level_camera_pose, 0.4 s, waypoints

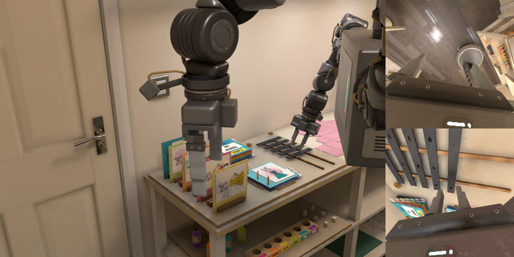R 422 665 1512, -34 94 0, 75 27 -61, 31. L 13 274 542, 0 100 0, 25 0 97, 110. Base. Camera 1521, -1 35 94, 100 4 0
R606666628466594500575527439031 L503569386500600500525500597110 B500500500

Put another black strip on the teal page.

R610671633500600500558500419031 L503569385
